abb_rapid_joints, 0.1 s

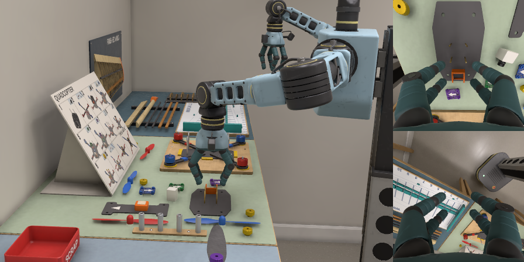R joints 118 98 -92 120 -80 114 70, 325 -423 254, 0 0 -100, -70 71 0, 42, tips 19 -29 131, 19 29 131, -19 29 131, -19 -29 131. L joints 89 89 -104 129 -100 78 56, 345 335 55, 0 0 -100, 97 25 0, 45, tips 18 31 131, 19 -30 131, -19 -31 131, -19 30 131. Torso joints 723. Base. Camera 9 1534 509, 29 -92 -26, -95 -31 2
T_ROB_R: MoveAbsJ [118.2,98.1,-92.0,120.4,-79.8,114.0,69.9], vmax, fine, tool0;
T_ROB_R: g_MoveTo 41.9;
T_ROB_R: Set_thumb [18.6,-29.2,130.6];
T_ROB_R: Set_index [18.6,29.0,131.4];
T_ROB_R: Set_middle [-18.6,29.0,131.4];
T_ROB_R: Set_ring [-18.6,-28.9,131.4];
T_ROB_L: MoveAbsJ [88.8,88.8,-104.4,129.0,-99.8,78.1,55.8], vmax, fine, tool0;
T_ROB_L: g_MoveTo 45.0;
T_ROB_L: Set_thumb [18.3,30.9,131.1];
T_ROB_L: Set_index [18.6,-30.3,131.4];
T_ROB_L: Set_middle [-18.6,-30.6,131.1];
T_ROB_L: Set_ring [-18.6,30.5,131.2];
Set_torso [723.4];
Set_base [0.0,0.0,0.0];

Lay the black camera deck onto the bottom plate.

T_ROB_R: Set_thumb [18.6,-29.9,131.2];
T_ROB_R: Set_index [18.6,29.3,131.4];
T_ROB_R: Set_middle [-18.6,29.3,131.4];
T_ROB_R: Set_ring [-18.6,-29.3,131.4];
T_ROB_L: MoveAbsJ [88.1,88.4,-104.9,128.7,-100.5,77.1,56.1], vmax, fine, tool0;
T_ROB_L: g_MoveTo 45.9;
T_ROB_L: Set_thumb [18.3,31.6,131.1];
T_ROB_L: Set_index [18.6,-30.6,131.4];
T_ROB_L: Set_middle [-18.6,-30.9,131.2];
T_ROB_L: Set_ring [-18.6,30.8,131.3];
Set_base [0.2,0.1,0.0];
